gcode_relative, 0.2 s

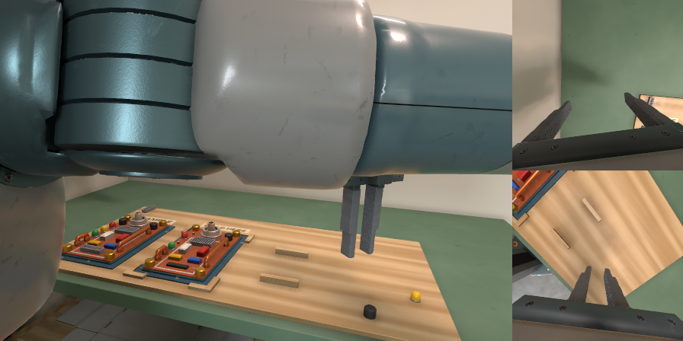R 428 -439 85, 0 1 -100, 54 -84 -1, 31. L 804 274 113, 0 0 -100, 8 -100 0, 128. Base. Camera -135 -332 328, 97 13 -20, 14 -99 3

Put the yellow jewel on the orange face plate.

T1 G91 G1 X-8.1 Y-43.4 Z-4.7 A0.0 B0.0 C-0.5 S30.9
